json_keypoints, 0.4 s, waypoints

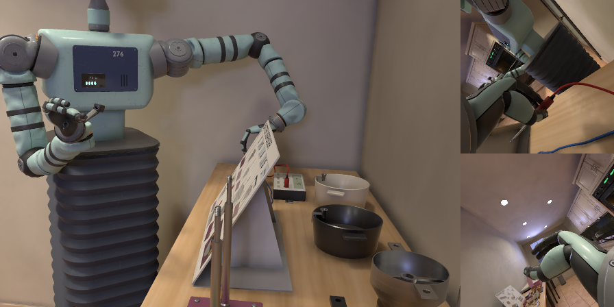R 492 -176 316, 97 21 14, 11 -85 52, 26, tips 13 20 104, 18 59 106, 4 59 105. L 224 420 123, -3 -32 -95, 28 91 -31, 10, tips 12 -28 104, 17 -49 105, 3 -50 105. Base. Camera 1355 -340 438, -83 51 -23, 51 86 4
{"right": {"points": [376.4, -201.8, 300.0, 489.9, -156.7, 304.3, 495.1, -195.8, 328.3], "thumb": [12.7, 20.0, 104.4], "index": [18.2, 58.6, 105.7], "middle": [3.6, 58.8, 104.9]}, "left": {"points": [227.2, 458.0, 237.1, 227.7, 433.3, 118.7, 219.5, 406.4, 128.0], "thumb": [12.3, -27.6, 103.9], "index": [16.8, -49.5, 105.3], "middle": [3.1, -50.2, 104.6]}, "base": [0.0, 0.0, 0.000]}

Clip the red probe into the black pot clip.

{"right": {"points": [376.1, -202.3, 301.1, 489.6, -157.1, 304.6, 495.1, -196.5, 328.6], "thumb": [12.6, 20.1, 104.4], "index": [18.2, 58.5, 105.7], "middle": [4.5, 58.8, 104.8]}, "left": {"points": [261.3, 500.9, 271.8, 254.3, 450.6, 162.6, 253.8, 433.2, 172.4], "thumb": [14.4, -45.5, 97.5], "index": [16.6, -37.6, 100.8], "middle": [3.4, -45.7, 102.7]}, "base": [0.3, 0.0, -0.001]}
